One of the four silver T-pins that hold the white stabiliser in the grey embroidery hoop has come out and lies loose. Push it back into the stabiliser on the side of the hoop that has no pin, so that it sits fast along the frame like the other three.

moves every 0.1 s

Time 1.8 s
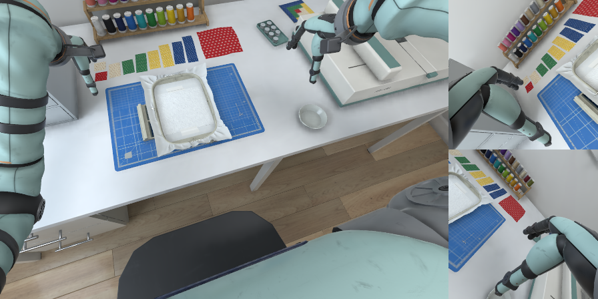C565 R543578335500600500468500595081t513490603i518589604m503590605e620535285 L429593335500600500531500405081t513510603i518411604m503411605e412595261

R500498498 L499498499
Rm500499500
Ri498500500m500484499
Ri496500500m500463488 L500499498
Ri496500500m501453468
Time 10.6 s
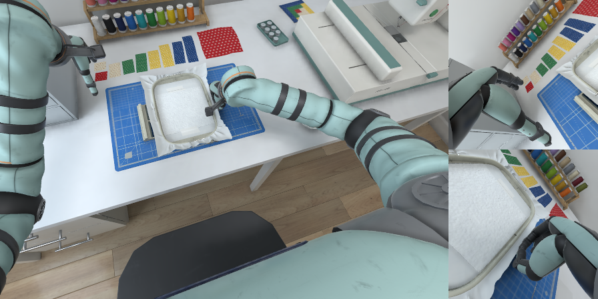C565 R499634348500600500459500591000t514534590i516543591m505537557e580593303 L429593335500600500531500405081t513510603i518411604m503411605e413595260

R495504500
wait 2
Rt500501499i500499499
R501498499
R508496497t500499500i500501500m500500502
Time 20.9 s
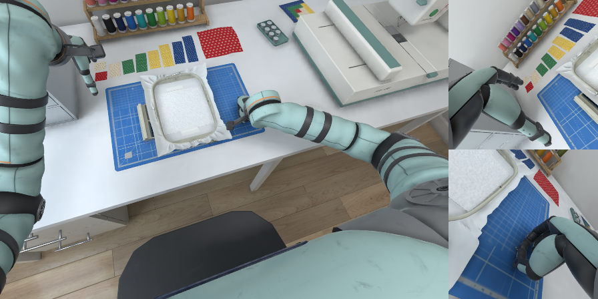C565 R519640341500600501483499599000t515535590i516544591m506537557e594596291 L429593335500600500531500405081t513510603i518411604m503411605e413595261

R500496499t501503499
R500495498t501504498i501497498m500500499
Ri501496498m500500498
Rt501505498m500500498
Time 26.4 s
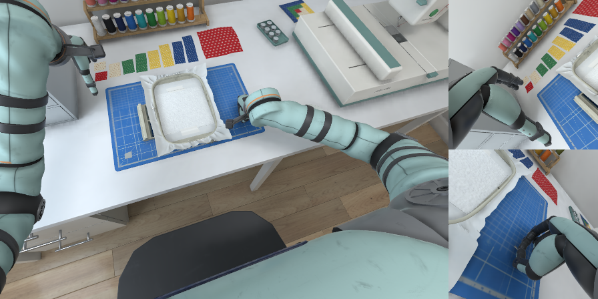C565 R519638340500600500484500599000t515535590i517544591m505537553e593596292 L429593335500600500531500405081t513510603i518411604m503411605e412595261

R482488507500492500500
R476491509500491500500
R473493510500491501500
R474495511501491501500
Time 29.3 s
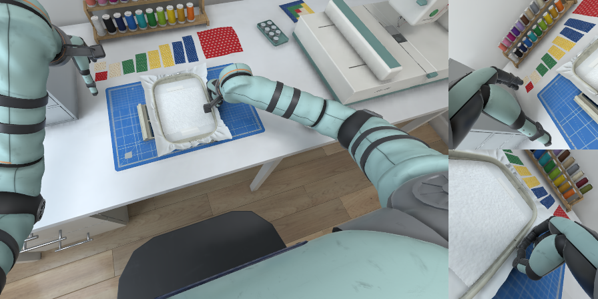C565 R498637352500600499457501590000t515535590i516544591m505537553e577594303 L429593335500600500531500405081t513510603i518411604m503411605e413595260

Ri500497499m500500502
Rm500500502
hold
R500499500501501500500
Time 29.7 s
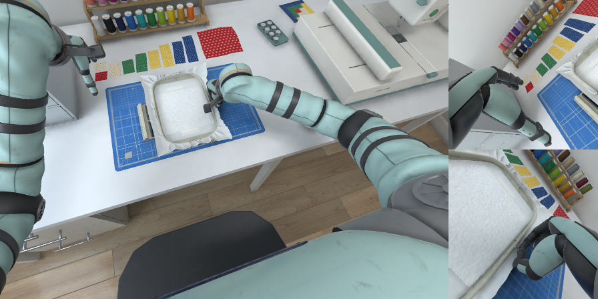C565 R498637352500600499457500590000t515534590i516544591m505537555e578594303 L429593335500600500531500405081t513510603i518411604m503411605e413595260

R500499501m500500501
hold
hold
hold
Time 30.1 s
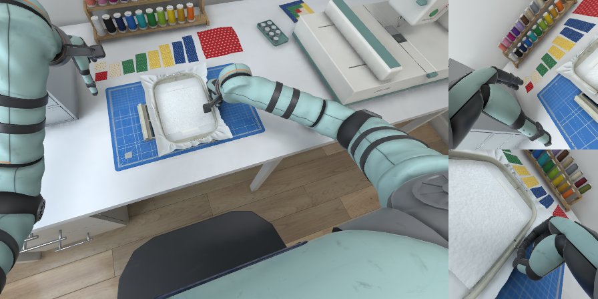C565 R498637352500600500458500591000t515534590i516544591m505537556e577594303 L429593335500600500531500405081t513510603i518411604m503411605e413595261

Rt501504498i501497498
Rt500503498i500498498
Rt500499500i500502500m500499503
Rt500495500i499505500m500499504
Rt500494501i499506501m500499504
hold
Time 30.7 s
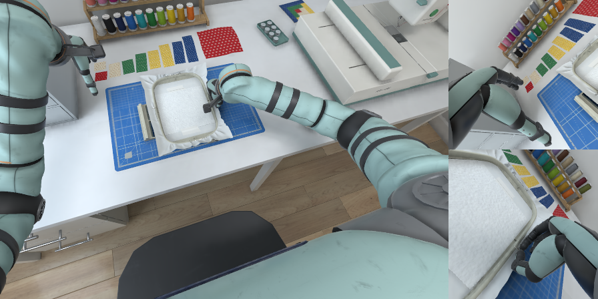C565 R498637352500600500458500591000t515530590i515549591m505536560e577594303 L429593335500600500531500405081t513510603i518411604m503411605e413595260

Rm500500502
Rt500499500
hold
R500496499m500501501
R500494499
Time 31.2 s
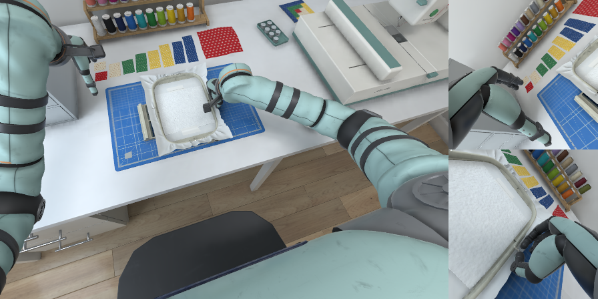C565 R498636352500600500458500591002t515529590i515550592m505536562e577594303 L429593335500600500531500405081t513510603i518411604m503411605e413595260

R502487500
R505479499
R509472498e509486507
R513468497
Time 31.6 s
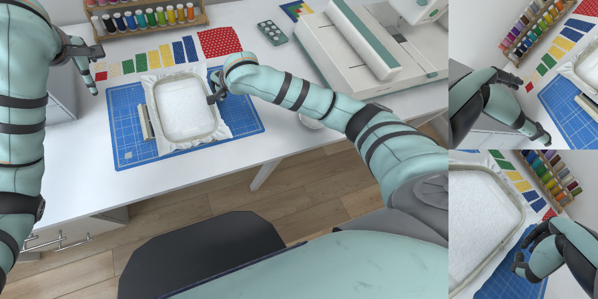C565 R504628349500600501459499591002t515529590i515550592m505537562e583592302 L433594333500600500531500405081t513510603i518411604m503411605e416597258

R516468497
R517472496
R514477496
R511483497
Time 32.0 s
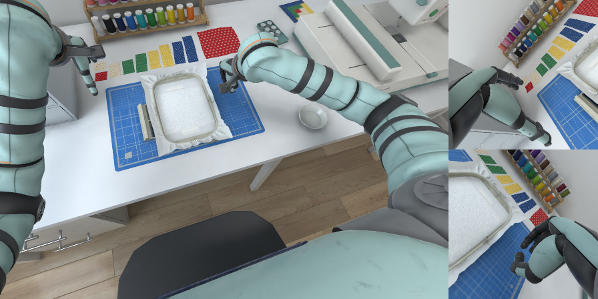C565 R507616351500600501458499591002t515529590i515550592m505537562e587584306 L429593335500600500531500405081t513510603i518411604m503411605e412595260

R507489498
hold
hold
hold
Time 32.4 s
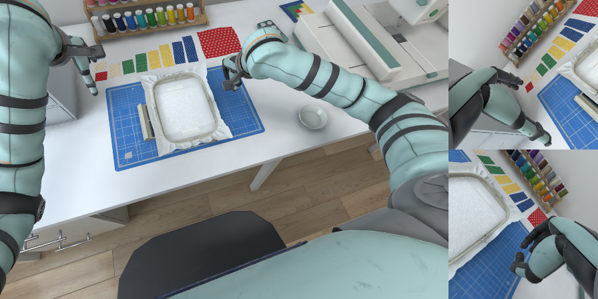C565 R508614351500600500458500591002t515529590i515550592m505537562e589583306 L429593335500600500531500405081t513510603i518411604m503411605e413595260

hold
hold
hold
hold
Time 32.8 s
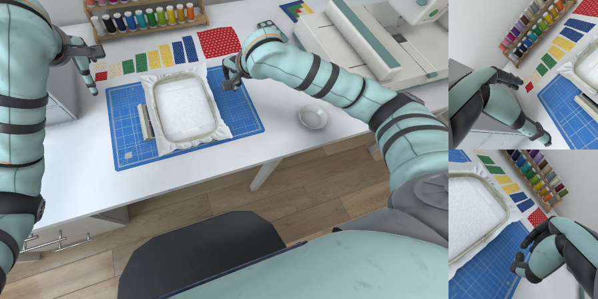C565 R508614351500600500458500591002t515529590i515550592m505537562e588583306 L429593335500600500531500405081t513510603i518411604m503411605e413595260

hold
hold
hold
hold
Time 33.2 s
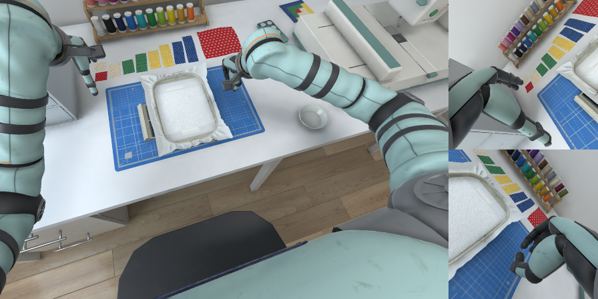C565 R508614351500600500458500591002t515529590i515550592m505537562e588583306 L429593335500600500531500405081t513510603i518411604m503411605e413595260

done
